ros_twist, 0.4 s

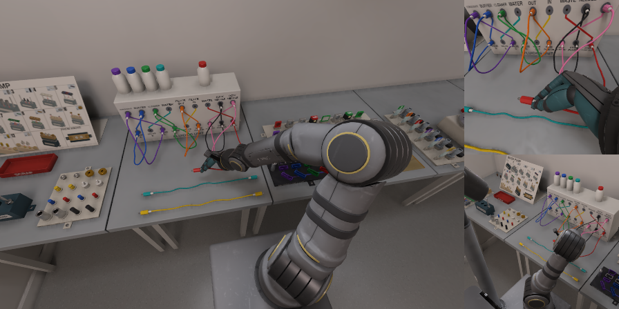R 433 180 94, -6 70 -71, 95 -19 -26, 0, tips 12 30 106, 14 45 106, 6 37 57. Base. Head -10 51. Camera 14 146 675, 62 -11 -78, -17 -98 0

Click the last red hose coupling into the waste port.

twist: {linear: {x: 0.145, y: -0.040, z: 0.154}, angular: {x: -0.10, y: 0.36, z: -0.92}}
gripper: {position: 0.000}
thumb: {thumb_x: 0.000, thumb_y: 0.005, thumb_z: 0.000}
index: {index_x: 0.002, index_y: -0.005, index_z: -0.002}
middle: {middle_x: 0.000, middle_y: 0.000, middle_z: -0.003}
cmd_vel: {linear: {x: 0.000, y: 0.000}, angular: {z: 0.000}}
head: {pan: 0.00, tilt: 0.00}
